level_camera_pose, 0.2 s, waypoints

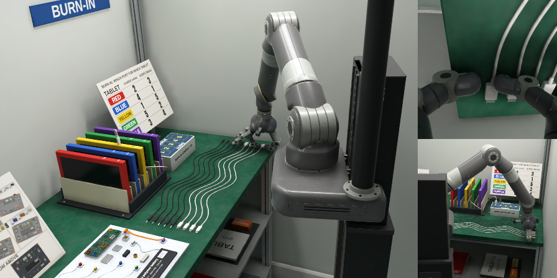R 187 848 1738, -3 98 18, -91 -10 41, 13, tips 0 -20 158, 30 125 157, 0 17 160, -30 125 157. Base. Camera 854, -2 41 91, 100 6 0
R547712684497598518409490541013t500500500i500500500m500500500r500500500 B500500500

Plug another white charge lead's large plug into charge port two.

R549712683497598518410490542013m500500501
